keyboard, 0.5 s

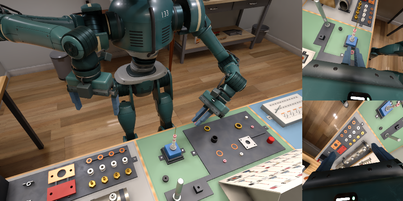R -164 397 398, -1 100 -1, 98 1 -18, 110. L 182 566 490, -63 71 -31, -43 1 90, 12. Base. Camera 1539, 0 68 74, 100 0 0

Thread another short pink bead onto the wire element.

L> a58 r48 s34 e5 x4
